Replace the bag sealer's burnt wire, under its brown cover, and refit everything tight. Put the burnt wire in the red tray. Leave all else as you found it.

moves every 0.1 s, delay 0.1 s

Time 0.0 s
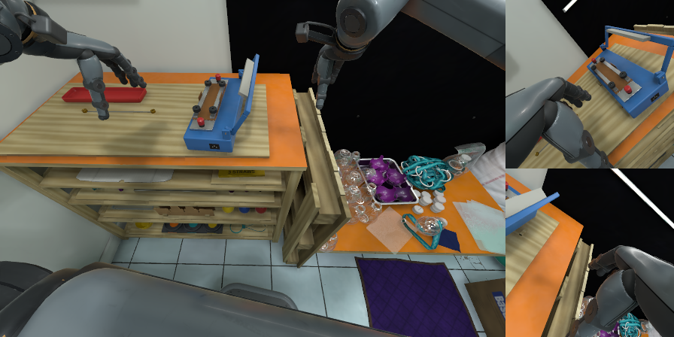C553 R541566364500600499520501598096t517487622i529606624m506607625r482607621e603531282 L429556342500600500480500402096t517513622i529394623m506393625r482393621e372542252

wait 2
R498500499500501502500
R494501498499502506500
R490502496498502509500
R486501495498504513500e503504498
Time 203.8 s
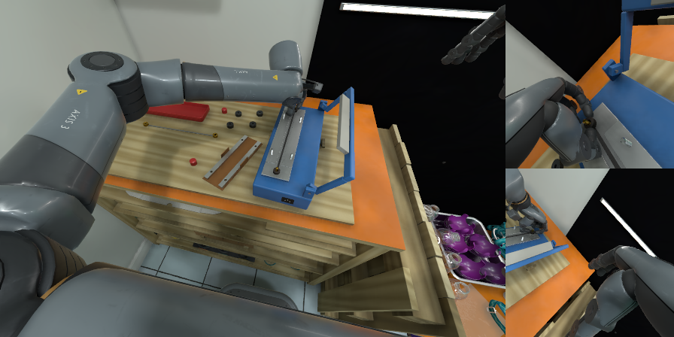C553 R595539333500600500493500600096t517487622i529606623m506607625r482607621e625535235 L533598388500600499453500412006t518470607i525439609m506456575r487460566e440542325

Lt500502500i500501499
Lt500497499i500505497m500500499r500500499
Lt500493497i499510495m500500497r500500497
L500500500t501489496i499512494
L500497500m500500497r500500497
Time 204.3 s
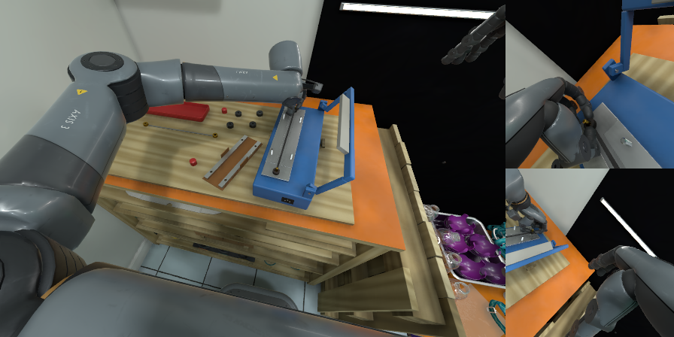C553 R595539333500600500493500600096t517487622i529606623m506607625r482607621e625535235 L533599388500600499453499412004t517469606i525441608m506456573r487460564e440542325

L500494500t502489496i499512494m500500497r500500497
L500491500t502488495i499513493m500500497r500500497
L500490500499500500500m500500497r500500497
L500490500m500500497r500500497
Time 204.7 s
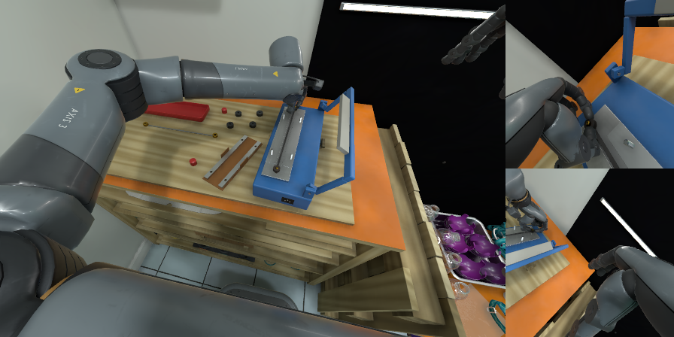C553 R595539333500600500493500600096t517487622i529606623m506607625r482607621e625535235 L533596388500600499453499412004t517469607i525442609m506456569r487460560e440540325

L500490500499500500500
L500489500m500500497r500499498
L500488500
L500492499m500500497r500499499
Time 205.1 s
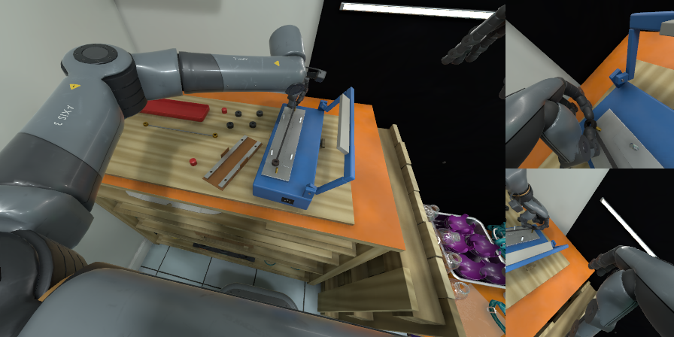C553 R595539333500600500493500600096t517487622i529606623m506607625r482607621e625535235 L533591388500600498453498412004t517469607i525442609m506456566r487459558e440539324

hold
Lm500499498r500499499
hold
L498499501
L491495502500497501500e496493499
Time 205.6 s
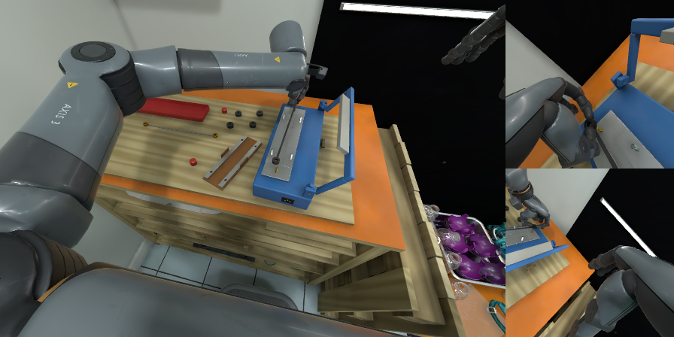C553 R595539333500600500493500600096t517487622i529606623m506607625r482607621e625535235 L533590388500600498453498412004t517469607i525442609m506455563r487458557e440538324

L480492503500493500500
L464493506500488500500
L451497509500484500500
L443500511500481500500e467497492
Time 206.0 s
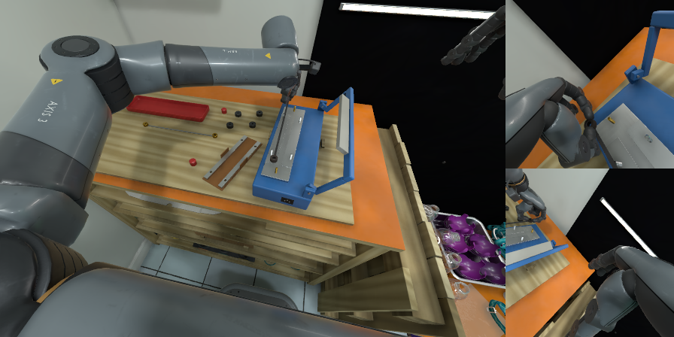C553 R595539333500600500493500600096t517487622i529606623m506607625r482607621e625535235 L524588389500600498463498407004t517469607i525442609m506455563r487458557e434536323

L441503511500481500500e468495490
L441504511500481500500e470496489
L441504511500480501500
L441506511500480501500
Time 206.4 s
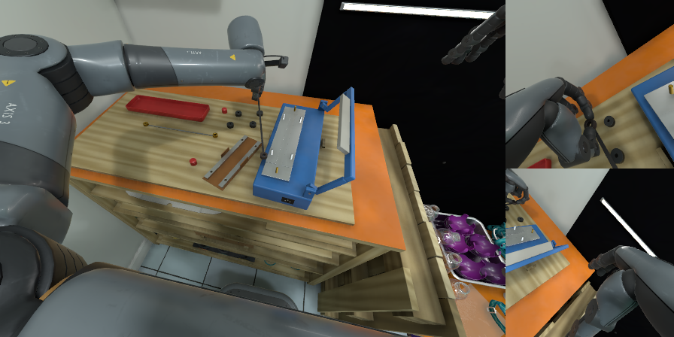C553 R595538333500600500493500600096t517487622i529606623m506607625r482607621e625535235 L495589395501600499495499400004t517469607i525442609m506455563r487458557e417534318

L441507511500480500500
L441507511500480500500e480500489
L441507511500480501500e483497489
L441507511500481501500
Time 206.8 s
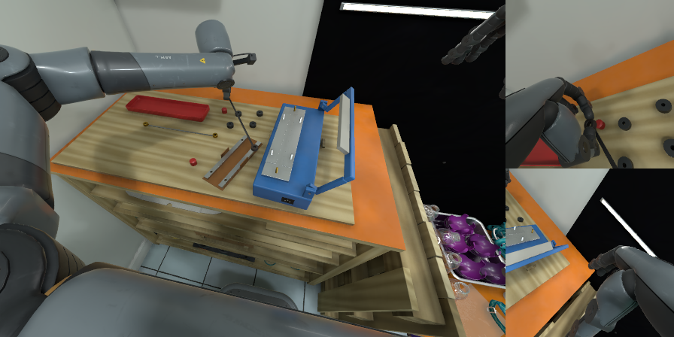C553 R595539333500600500493500600096t517487622i529606623m506607625r482607621e625535235 L469592400501600499525499403004t517469607i525442609m506455563r487458557e407535313

L442507511500481500500
L441508511500480500500
L441508511500480501500
L441508511500481501500e494502496
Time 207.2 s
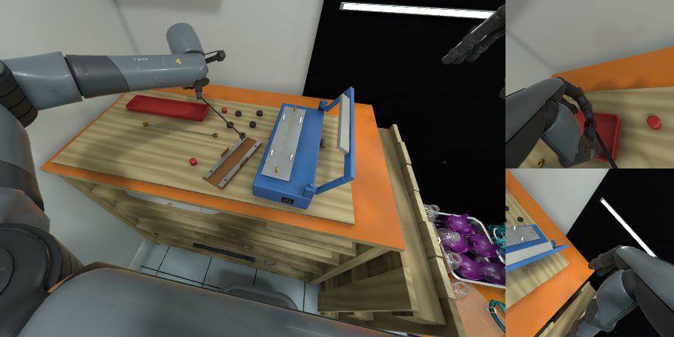C553 R595538333500600500493500600096t517487622i529606623m506607625r482607621e625535236 L443595405502600499553499415004t517469607i525442609m506455563r487458557e402536309

L442508511500481501500e497502498
L442509510500480500500e499505500
L442509510500480500500e502506502
L442508511500481501500e505508504
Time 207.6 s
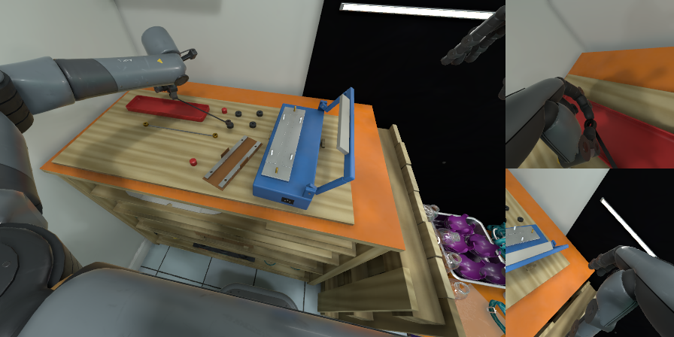C553 R595539333500600500493500600096t517487622i529606623m506607625r482607621e625535235 L417599410502600499576498435004t517469607i525442609m506455563r487458557e401538309

L442509511500481501500e510509508
L445509510501481501500
L450508510501483501500
L461507507500487501500
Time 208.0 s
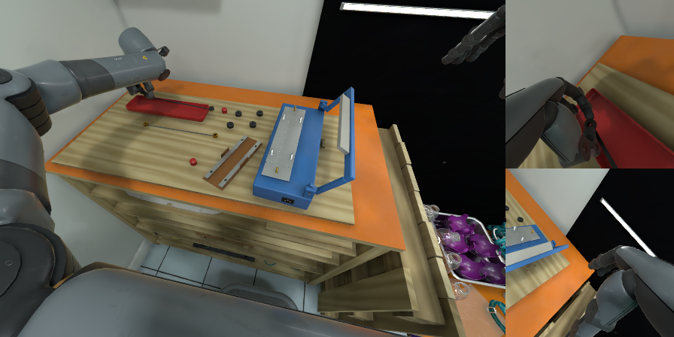C553 R595538333500600500493500600096t517487622i529606623m506607625r482607621e625535235 L392603414501600500591499459004t517469607i525442609m506455563r487458557e408543314

L475504505500491500500
L488502503
hold
hold
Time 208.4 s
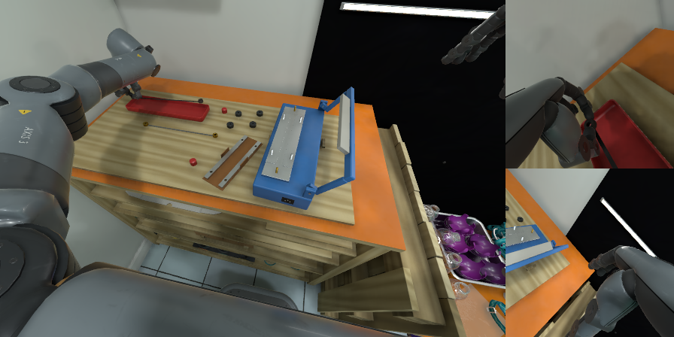C553 R595539333500600500493500600096t517487622i529606623m506607625r482607621e625535235 L382605416501600500595499469004t517469607i525442609m506455563r487458557e413547317

L500499500
L500501500500500501500
L500507501
L500513502501500502500
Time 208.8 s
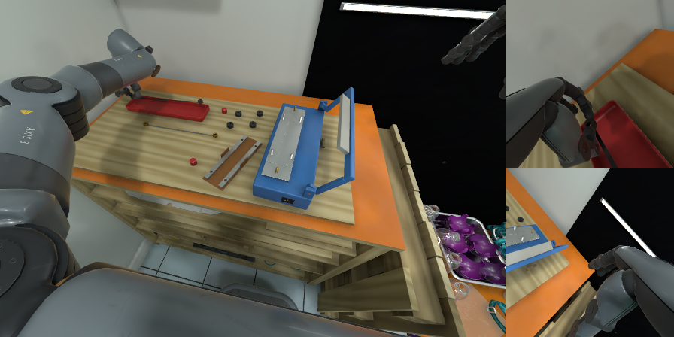C553 R595538333500600500493500600096t517487622i529606623m506607625r482607621e625535235 L382605416501600500595500469004t517469607i525442609m506455563r487458557e413547317

L501514502501500503500
L501512501501500504500
L500507500
hold
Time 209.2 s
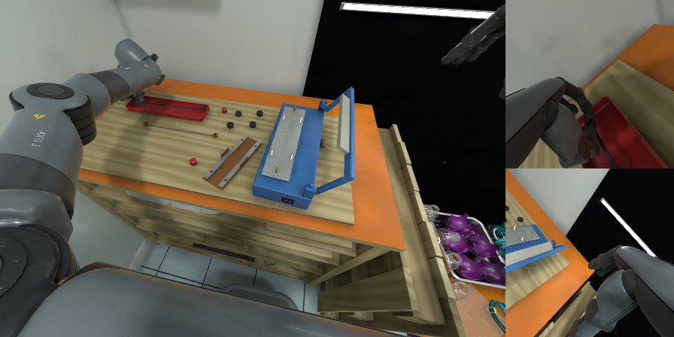C553 R595538333500600500493500600096t517487622i529606623m506607625r482607621e625535235 L382611417496600501595504469004t517469607i525442609m506455563r487458557e415551317

hold
Lt503487495r500499500
hold
Lt502494498i500507497
Lt500500499i500501500r500501500
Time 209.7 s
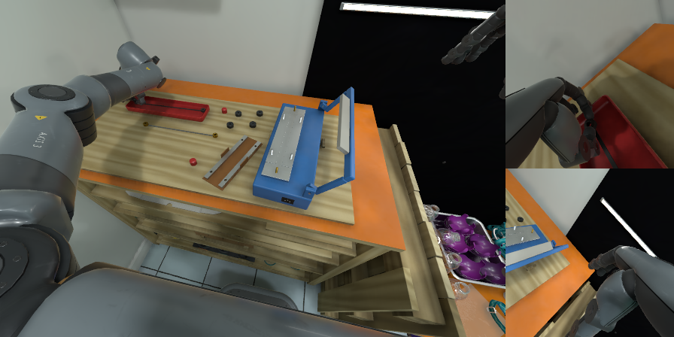C553 R595538333500600500493500600096t517487622i529606623m506607625r482607621e625535235 L382611417496600501595505469004t517469607i525442609m506455563r486457557e415551317

Lt500501500i500499500
Lt500502500i500498500
Lt500502500i500498500
Lt500503500i500497499
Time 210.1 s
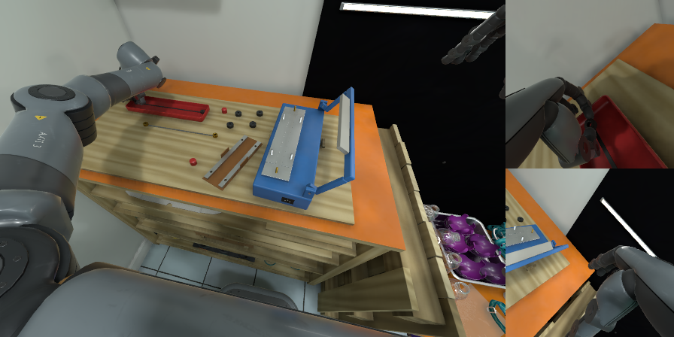C553 R595538333500600500493500600096t517487622i529606623m506607625r482607621e625535235 L382611417496600501595505469007t517471607i525440610m506455563r487458557e415551317

Lt500503500i500497499m500500501r500500501
Lt500501500i500496499m500501505r500501505
Lt500499500m500500506r500501505
Lm500500506r500501505
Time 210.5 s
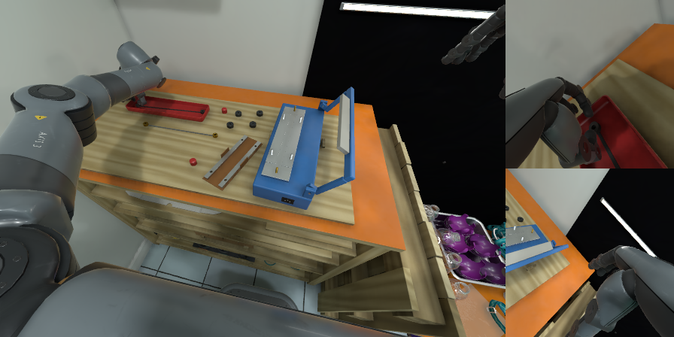C553 R595538333500600500493500600096t517487622i529606623m506607625r482607621e625535235 L382611417496600501595505469011t517473607i526436609m506456566r487459560e415551317

L500496500m500500506r500501505
L500488500m500501505r500501505
L500483500m500501504
L500482499
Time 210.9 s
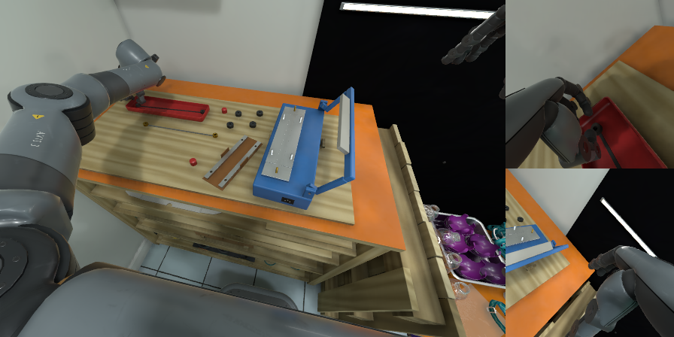C553 R595538333500600500493500600096t517487622i529606623m506607625r482607621e625535235 L382607417496600502595505470010t517472607i526435609m506456573r487460566e414549317

L500487499m500500501
L500494500
hold
hold
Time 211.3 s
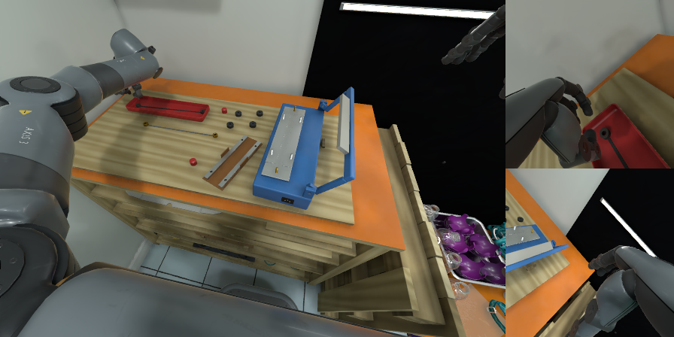C553 R595538333500600500493500600096t517487622i529606623m506607625r482607621e625535236 L382603417496600501595505470010t517472607i526435609m506456575r487460567e413547317

hold
L506499495500505500500
Re500500501 L514500490500511500500t501496499i500503499m500500499r500500499e471484483
L522500483500518499500t500498500i500502500m500500501r500499500
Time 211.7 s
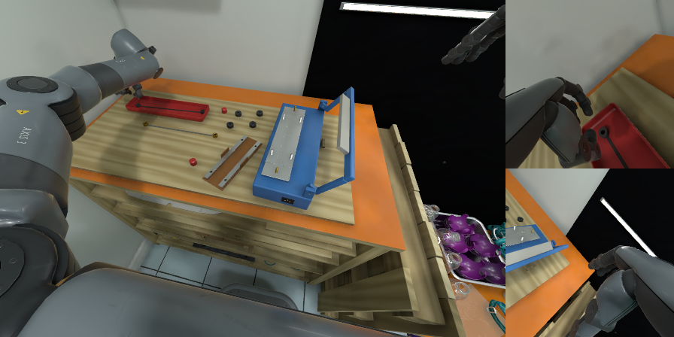C553 R595539333500600500493500600096t517487622i529606623m506607625r482607621e625535235 L383603416496600501594505467010t517472607i526435609m506456575r487460567e410546315

L531500478499524499500t501498499i500502499m500500499
L537501473499528499500t501494498i500506497m500500497r500500498
L541501471499531498500t500501500i500501500m500499500r500501500
L543501470499532498500t500497499i500504499m500500499r500500499
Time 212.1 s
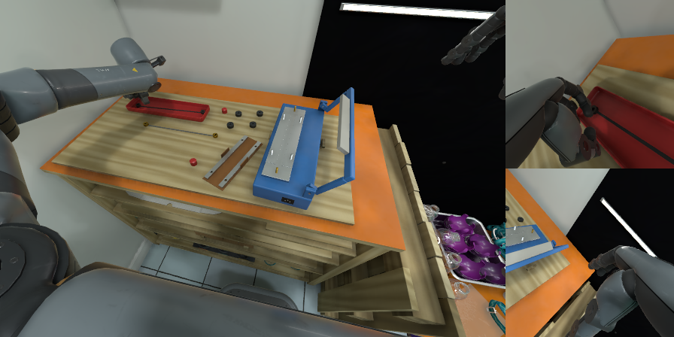C553 R595539333500600500493500600096t517487622i529606623m506607625r482607621e625535236 L398604406497600502574504432003t518467606i525440607m506456573r487460565e391537299

L542501471499532498500t499503502i500498502m500500502r500500501
L542501472498532499500i500498502r500500501
L541502472498532499500
L538501474499530499500
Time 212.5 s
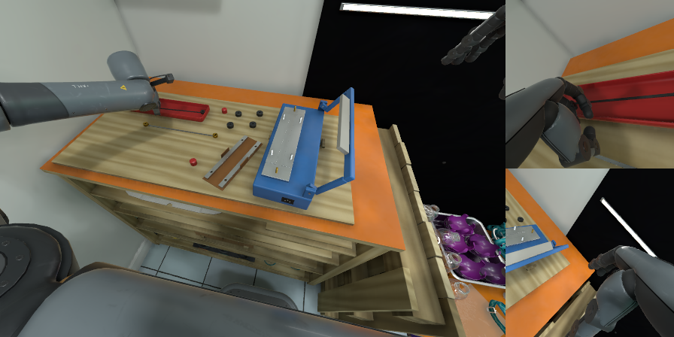C553 R595539333500600500493500600096t517487622i529606623m506607625r482607621e625535236 L417604393499600502534502406005t517469607i525439609m506456574r487460566e384533289

L534501477499526499500e495492488
L525501483499519499500
L517500489499513499500
L508501495499507499500
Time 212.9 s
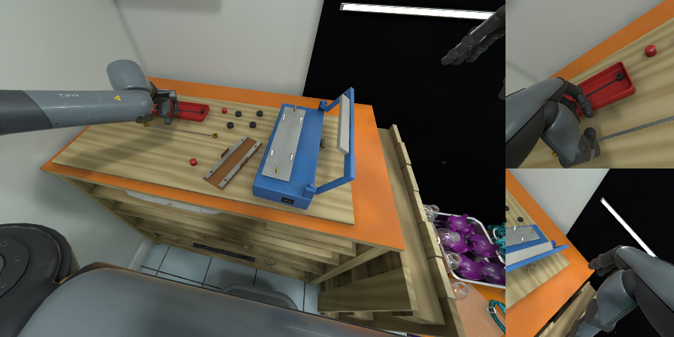C553 R595539333500600500493500600096t517487622i529606623m506607625r482607621e625535236 L430604384500600501500501400006t517470608i525438609m506456575r487460567e383531285

hold
L500500500
hold
L500501500
L499508500
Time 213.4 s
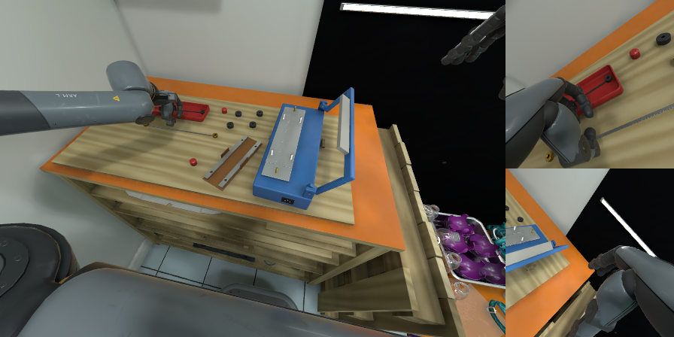C553 R595539333500600500493500600096t517487622i529606623m506607625r482607621e625535236 L432604383501600500496500400006t517470608i525438609m506456575r487460567e383531285

L499515499
L499519499
L499520500500499500500
L500518500
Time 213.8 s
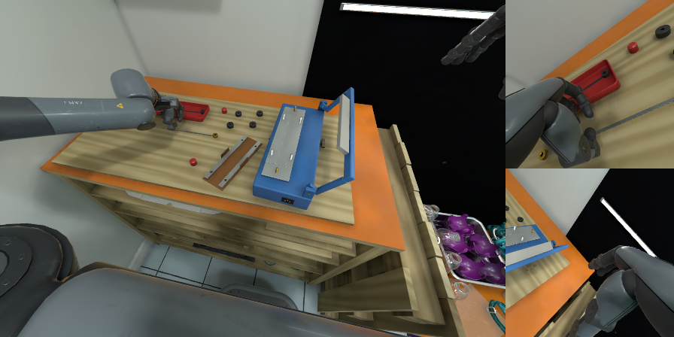C553 R595539333500600500493500600096t517487622i529606623m506607625r482607621e625535236 L431610383501600500496500400006t517470608i525438609m506456575r487460567e383533285

L500514500
L500508499
hold
hold
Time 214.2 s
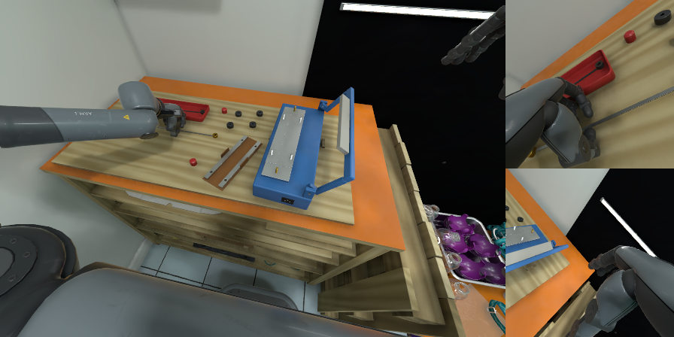C553 R595539333500600500493500600096t517487622i529606623m506607625r482607621e625535236 L431616383501600500497500400006t517470607i525438609m506456575r487460567e383535287

hold
Lt500494500i499505500
hold
Li499505500
Li499505500
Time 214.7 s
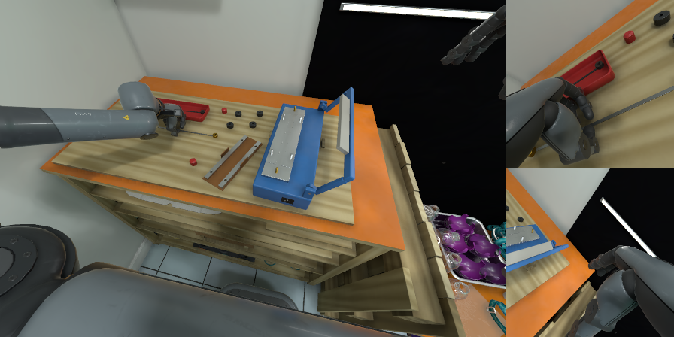C553 R595539333500600500493500600096t517487622i529606623m506607625r482607621e625535236 L431616382501600500497500400000t517464607i525442609m506456575r487460567e383535287

Lt500498500i499505500
Lt500498500i499505500
Lt500497500i500504500
Lt500496500
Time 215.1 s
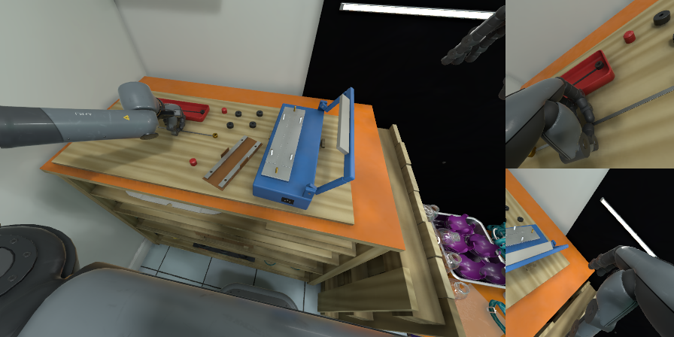C553 R595539333500600500493500600096t517487622i529606623m506607625r482607621e625535236 L431616382501600500497500400000t517462608i524447610m506456575r487460567e383535287

Lt501499499i500502498
Lt501496497i500505496m500500498r500499498
Lt501494496i499508495m500500497r500500497
Lm500500497r500500497
L500498500t501493497m500500497r500500497
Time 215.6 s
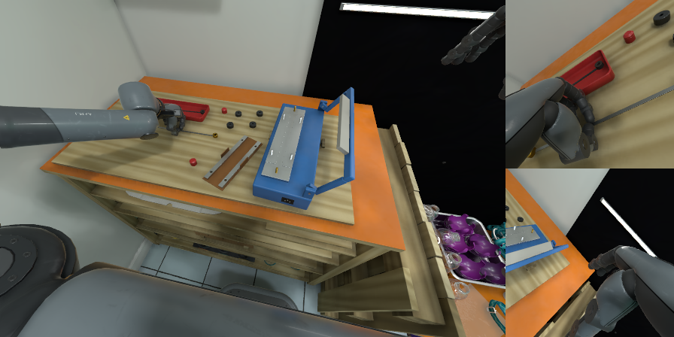C553 R595539333500600500493500600096t517487622i529606623m506607625r482607621e625535236 L431616382501600500497500400000t517463607i524448609m506456572r487460564e383535287

L500495500m500500497r500500497
L500492501m500500497r500500497
L500491501
L500493500m500500497r500500497
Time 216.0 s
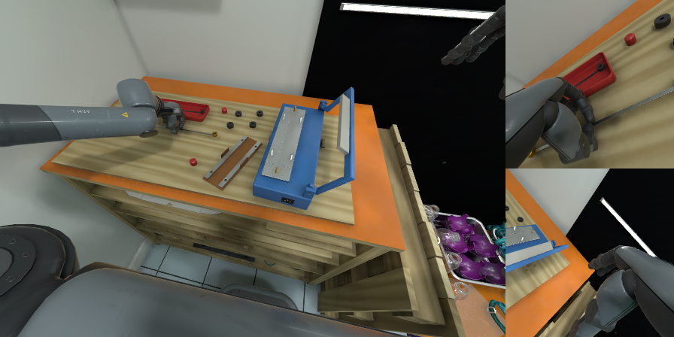C553 R595539333500600500493500600096t517487622i529606623m506607625r482607621e625535235 L431614382501600500497500400000t517463608i524448609m506456569r487460561e383534287

hold
hold
Lm500500497r500499498
hold
L504496499500503500500
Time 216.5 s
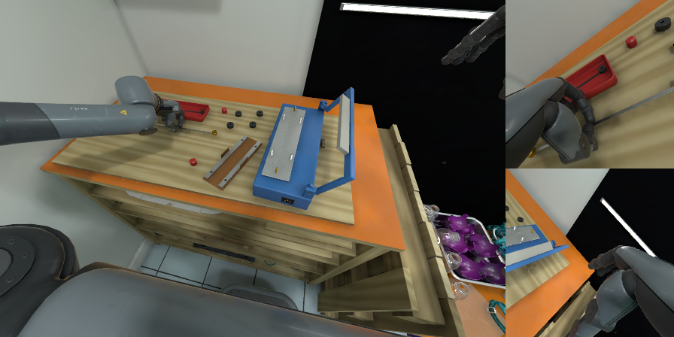C553 R595539333500600500493500600096t517487622i529606623m506607625r482607621e625535235 L431612382501600500497500400000t517463608i524448609m506456566r487459558e383534286

L512490496500507500500m500499499r500498499
L525484493500513500500
L540479489500520500500
L551476486500526500500
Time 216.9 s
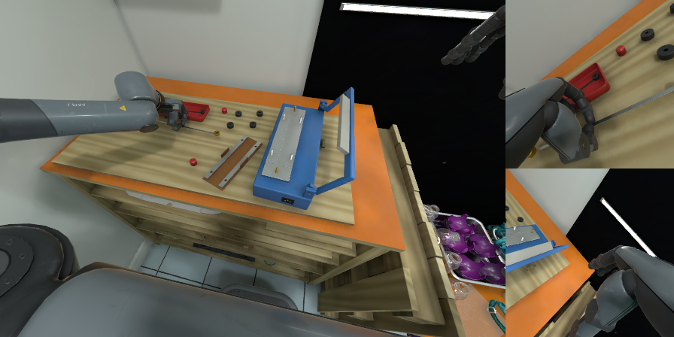C553 R595539333500600500493500600096t517487622i529606623m506607625r482607621e625535236 L439607380501600500482500402000t517463608i524448609m506455563r486457556e383532286

L555477484500528500500e508491510
L556478484500529500500
L557479484499529500500
L556481484499529500500
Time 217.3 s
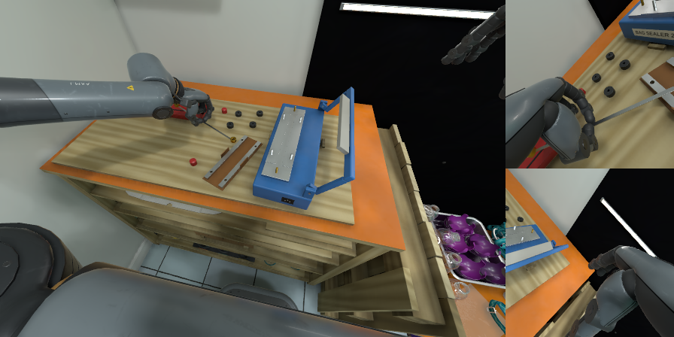C553 R595539333500600500493500600096t517487622i529606623m506607625r482607621e625535236 L463597373501600500443500418000t517463608i524448609m506455563r486457556e388529292

L556482484500528500500
L557483484500528500500
L558485483500529500500e527498528
L557487484500529499500e531501529
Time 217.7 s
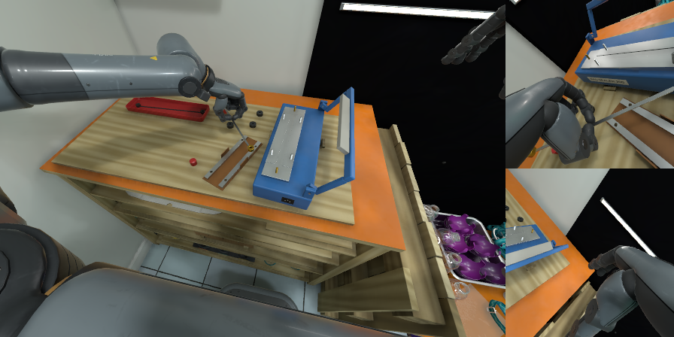C553 R595538333500600500493500600096t517487622i529606623m506607625r482607621e625535236 L489590366500600500413500450000t517463608i524448609m506455563r486457556e398529304

L557489484500529499500e536504530
L556495483499528500500e540506529
L554501484500526500500
L543508488500522499500
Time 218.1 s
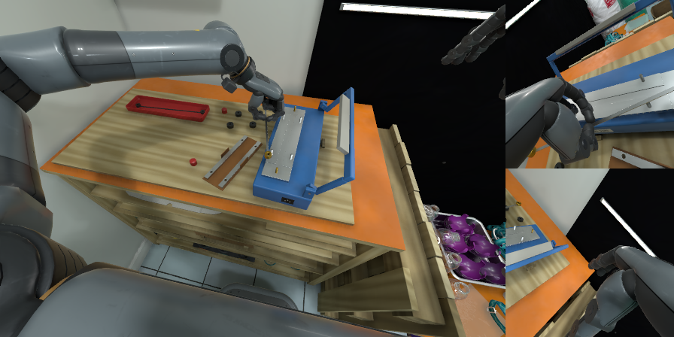C553 R595539333500600500493500600096t517487622i529606623m506607625r482607621e625535236 L514586359500600499400500491000t517463608i524448609m506455563r486457556e415531316

L526516493500515499500
L511515497500508500500
hold
L499501499
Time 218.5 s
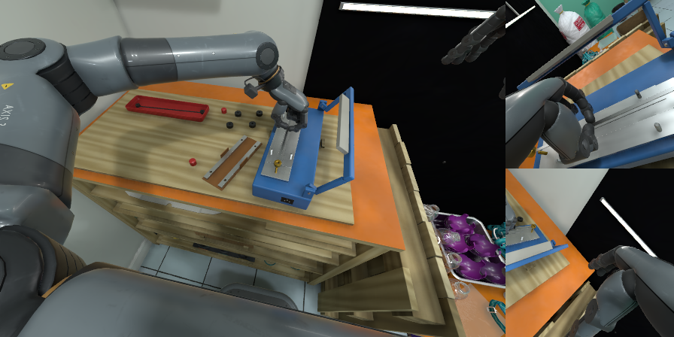C553 R595539333500600500493500600096t517487622i529606623m506607625r482607621e625535235 L524591356500600499401500511000t517463608i524448609m506455563r486457556e422536320

hold
L500500500
hold
L500502500501500501500
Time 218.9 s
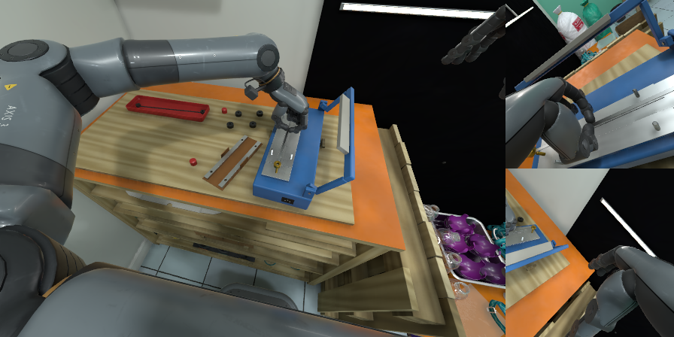C553 R595539333500600500493500600096t517487622i529606623m506607625r482607621e625535236 L524592356500600499401500511000t517463608i524448609m506455563r486457556e422536320

L500504499
L501505499
L500506500
L500506500
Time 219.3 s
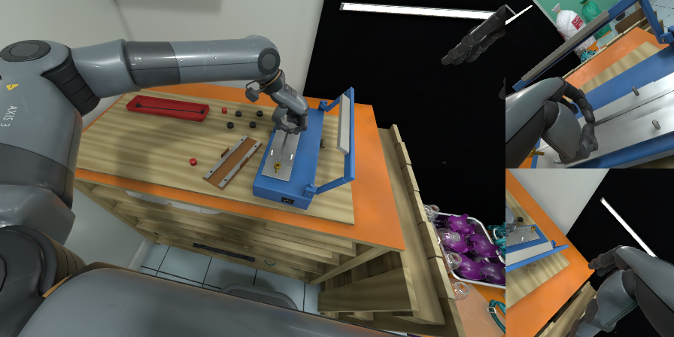C553 R595539333500600500493500600096t517487622i529606623m506607625r482607621e625535236 L524593356499600500401499511000t517463608i524448609m506455563r486457556e422537320

L500505500
hold
hold
hold
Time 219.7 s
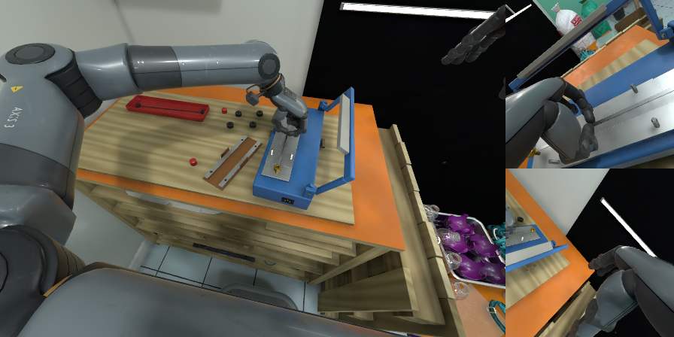C553 R595539333500600500493500600096t517487622i529606623m506607625r482607621e625535236 L524595356499600500401499511000t517463608i524448609m506455563r486457556e422537320

L499502500
L499505500
L500507500
L500506500
L500504500
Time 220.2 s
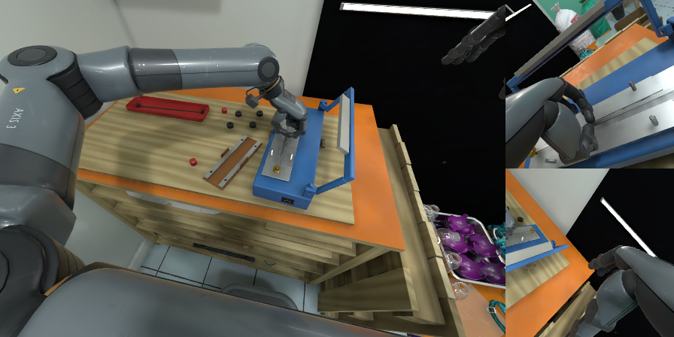C553 R595539333500600500493500600096t517487622i529606623m506607625r482607621e625535236 L524597356499600500401499511000t517463608i524448609m506455563r486457556e422538321

hold
hold
Lt501494497i499505496
Lt501498499i500502499
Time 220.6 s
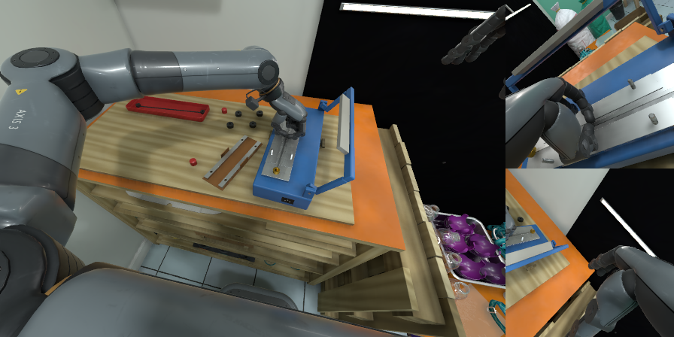C553 R595539333500600500493500600096t517487622i529606623m506607625r482607621e625535236 L524598356499600500401499511000t517463608i524448609m506455563r486457556e422539321

Lt500501500i500499500
Lt500502500
Lt500503500i500497500
Lt500503500i500496500
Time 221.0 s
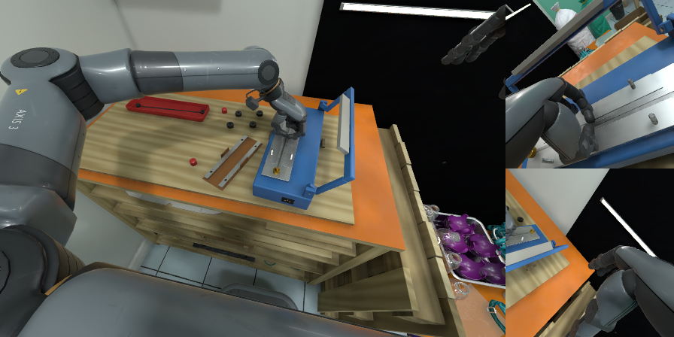C553 R595539333500600500493500600096t517487622i529606623m506607625r482607621e625535236 L524598356499600500401499511000t517464608i524448609m506455563r486457556e422539321

Lt500506500i501491500m500500502r500501502
Lm500501505r500501505
Lm500502507r500501505
Lt500502500i500499500m500501507r500501505
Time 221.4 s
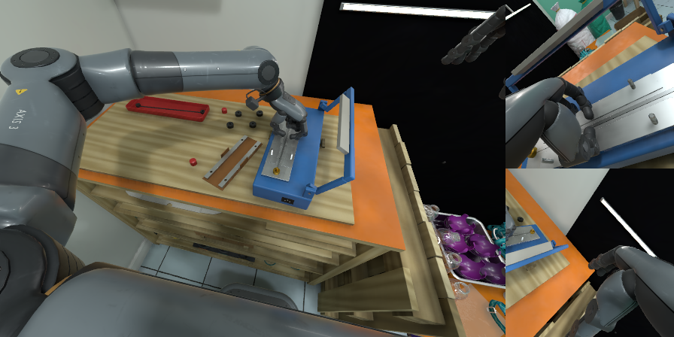C553 R595539333500600500493500600096t517487622i529606623m506607625r482607621e625535236 L524598356499600500401499511005t517469607i525440609m506455566r487458558e422539321

L500498500m500500506r500501505
L500492500r500501505e500492499
L500484500t500499500e500490499
L500476499t500498500m500500501e500490499
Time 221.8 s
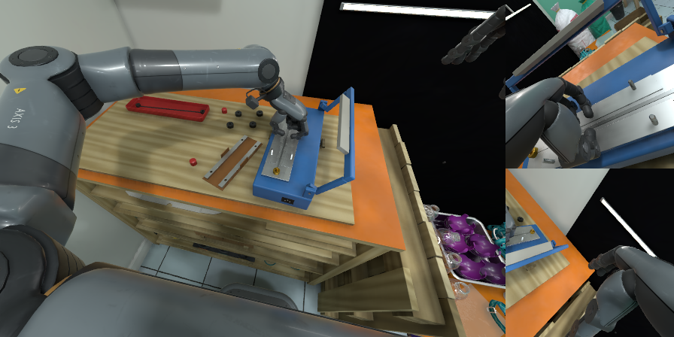C553 R595538333500600500493500600096t517487622i529606623m506607625r482607621e625535236 L524595356499600500401499511007t517471607i525439609m506456574r487459566e422536320

L500472499m500500501
L500474500
L500479500
L500488500
